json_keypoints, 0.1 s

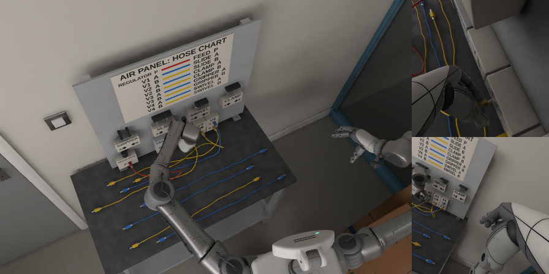R 455 -298 397, 16 24 -96, 94 27 23, 104, tips 9 -10 133, 25 112 135, 6 113 135, -11 113 131. L 771 266 62, 48 -48 -73, 25 -73 64, 0, tips 18 -42 122, 19 -63 123, 7 -48 68, -11 -46 61. Base. Camera -90 383 1598, 49 -11 -87, -17 -98 2
{"right": {"points": [435.8, -327.3, 511.3, 397.1, -314.8, 382.6, 513.0, -281.7, 410.5], "thumb": [8.8, -10.0, 133.1], "index": [24.8, 112.3, 134.9], "middle": [6.5, 112.7, 135.3], "ring": [-11.4, 113.1, 131.3]}, "left": {"points": [712.8, 324.3, 149.8, 773.0, 259.2, 68.4, 768.1, 273.7, 55.6], "thumb": [18.2, -41.5, 122.4], "index": [18.7, -63.3, 123.2], "middle": [6.8, -48.3, 68.4], "ring": [-11.1, -46.4, 60.6]}, "base": [0.0, 0.0, 0.000]}

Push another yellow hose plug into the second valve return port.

{"right": {"points": [436.0, -327.1, 511.2, 397.4, -314.6, 382.5, 513.3, -281.5, 410.4], "index": [24.9, 112.2, 134.9], "middle": [6.5, 112.7, 135.4], "ring": [-11.4, 113.1, 131.4]}, "left": {"points": [715.6, 324.4, 148.9, 776.0, 259.3, 67.6, 771.1, 273.9, 54.7], "thumb": [22.1, -72.3, 104.3], "index": [25.3, -34.3, 103.8], "middle": [6.7, -48.2, 68.4], "ring": [-11.1, -46.4, 60.2]}}
